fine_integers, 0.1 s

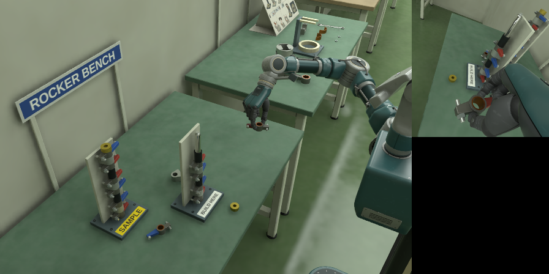R 501 -97 972, -19 18 -96, 33 94 11, 13, tips 15 28 124, 15 67 125, 7 45 63, -10 42 56, -22 42 51. Base. Camera 102 978 1825, 39 -68 -63, -87 -50 0
50093,-9692,97235,-4706,-28728,-2197,1326,1521,2757,12405,1483,6693,12495,679,4474,6320,-1005,4202,5615,-2190,4173,5074,0,0,0

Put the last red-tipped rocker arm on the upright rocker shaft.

50412,-8042,100022,-8189,-28028,-2604,0,1702,4433,11910,1816,5068,12017,680,4481,6321,-1054,4153,5686,-2153,4175,5060,-9,1,-1
